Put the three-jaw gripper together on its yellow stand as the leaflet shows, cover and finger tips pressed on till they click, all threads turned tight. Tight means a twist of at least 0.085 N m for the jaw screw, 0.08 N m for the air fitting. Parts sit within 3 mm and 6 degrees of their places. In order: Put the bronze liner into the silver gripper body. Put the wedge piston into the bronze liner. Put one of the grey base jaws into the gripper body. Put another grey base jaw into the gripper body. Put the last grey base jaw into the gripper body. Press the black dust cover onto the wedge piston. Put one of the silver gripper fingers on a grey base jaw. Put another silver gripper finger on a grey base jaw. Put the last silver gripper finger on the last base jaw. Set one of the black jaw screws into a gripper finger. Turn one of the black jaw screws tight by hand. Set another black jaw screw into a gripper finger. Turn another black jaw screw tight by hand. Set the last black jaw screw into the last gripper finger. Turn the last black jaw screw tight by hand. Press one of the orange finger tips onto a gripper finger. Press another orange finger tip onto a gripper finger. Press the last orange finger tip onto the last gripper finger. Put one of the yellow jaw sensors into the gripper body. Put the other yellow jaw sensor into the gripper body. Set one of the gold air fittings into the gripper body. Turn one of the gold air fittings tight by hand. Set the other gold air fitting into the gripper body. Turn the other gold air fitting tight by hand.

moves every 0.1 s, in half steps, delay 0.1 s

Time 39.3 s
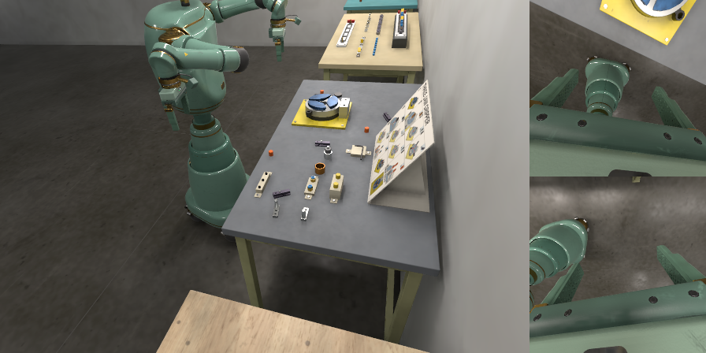C539 R414639501500600500486500401110e465606549 L507636631500600500487500401110e491587702

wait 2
Re497502503 L500502500e500498500
R500502500e495502506 Le497494500
R499502501e493500507 L497500500e497492500
R497500503e495500506 Le497492500
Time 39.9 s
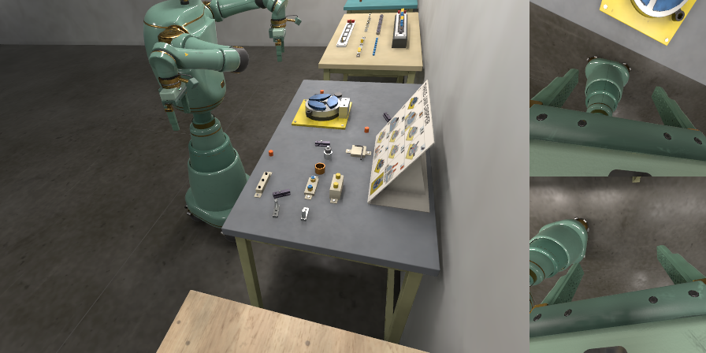C539 R414639501500600500486500401110e465606549 L507636631500600500487500401110e491587702

R499498501e496498504 L499498501e497492500
Re497498503
hold
hold
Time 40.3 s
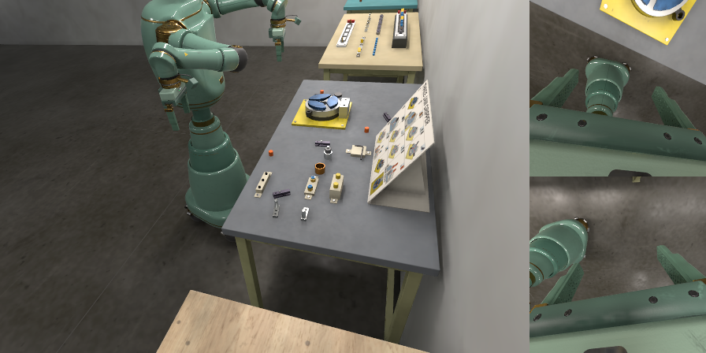C539 R414639501500600500486500401110e464606550 L507636631500600500487500401110e490585702

hold
B501498499
B504493498
B507487497
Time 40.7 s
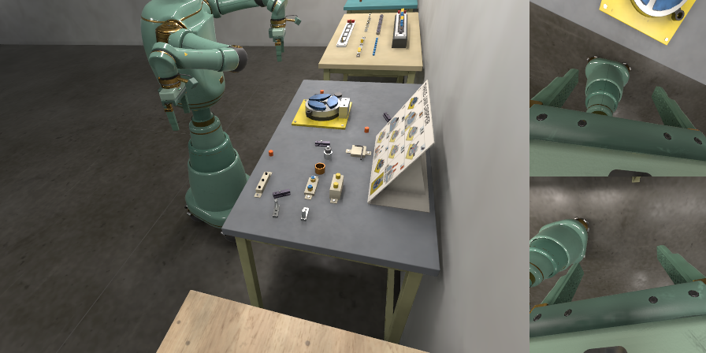C539 R414638501500600499486499401110e464606549 L507636630500600500487500401110e491585700

B509482496
B512477495
B515471493
B517467492
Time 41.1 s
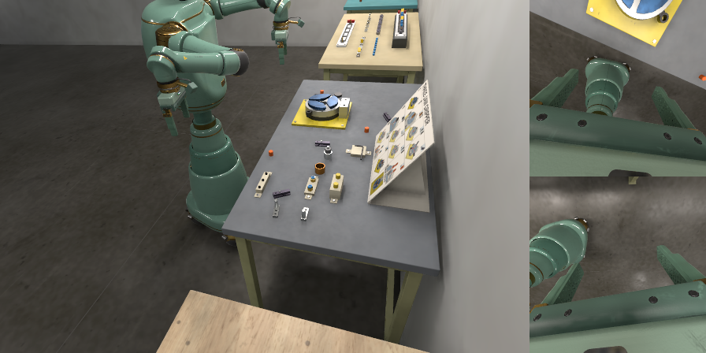C539 R415638491500600500484500401110e465606541 L510636620500600500486500401110e494585692

B520463491
B522459490
B523455490
B524452489
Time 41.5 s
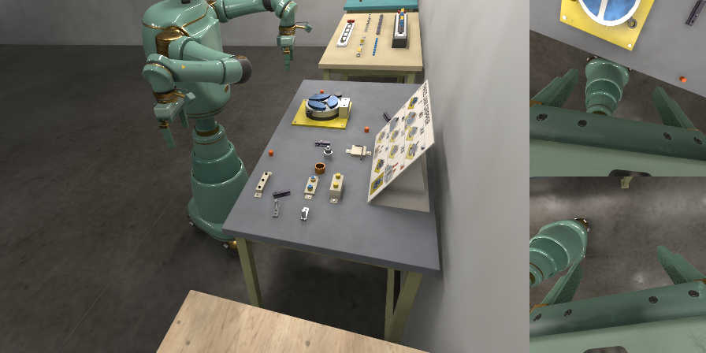C539 R418638470500600500481500402110e469606516 L517636595500600500482500402110e504585666

B525450488
B527449487
B527447487
B527446487
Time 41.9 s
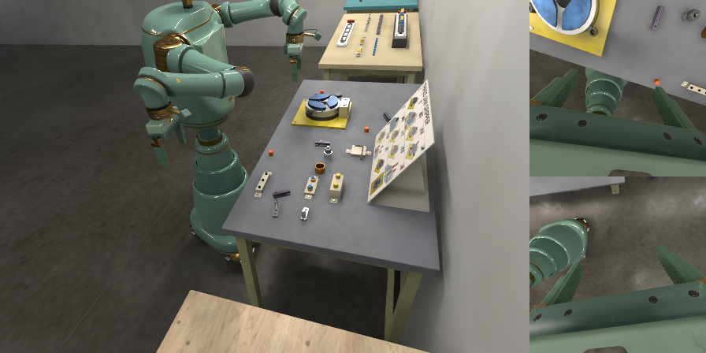C539 R419639445500600500477500403110e472606489 L523636566500600500479500402110e512585637

B528447488
B527448488
B527448488
B526451488
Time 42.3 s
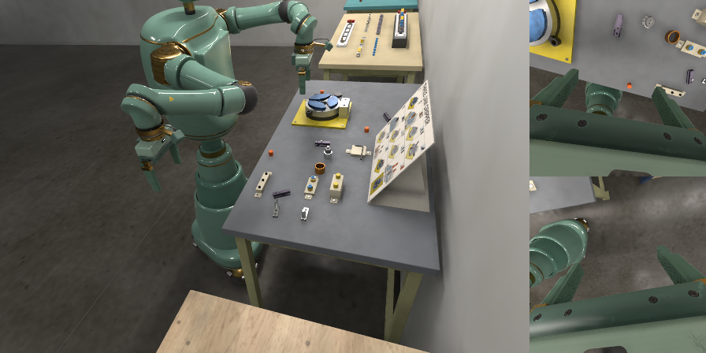C539 R419639422500600500474500403110e474606468 L527636540500600500475500403110e518585615

B524453488
B523455489
B521459491
B519463491
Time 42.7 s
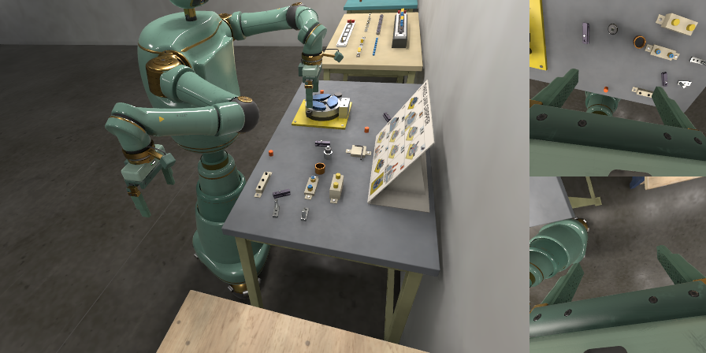C539 R419639399500600500471500404110e476606443 L531636513500600500472500404110e525585588

B517467492
B515472493
B512477495
B509482496
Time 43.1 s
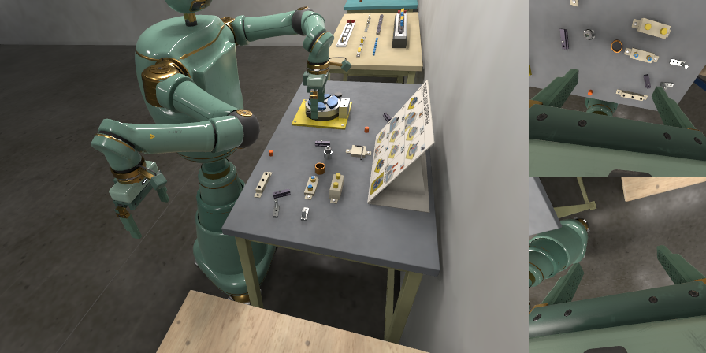C539 R418639384500600500469500405110e476606425 L533636496500600500470500405110e529585570

B507488497
B504494498
hold
hold
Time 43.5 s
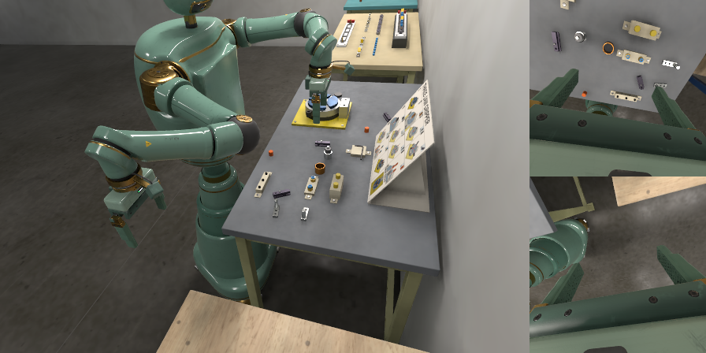C539 R418639379499600500468500405110e476606418 L534636490500600500469500405110e530585562

hold
hold
hold
hold
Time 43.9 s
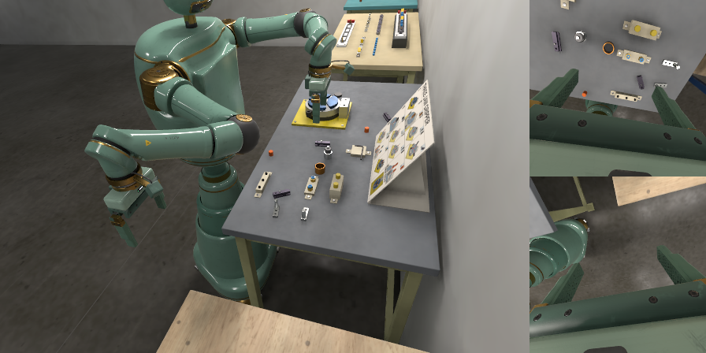C539 R418639379500600500468500405110e476606418 L534636490500600500469500405110e530585562

hold
L500532508500500500460
L499570516500500500460
L501600520500500500460
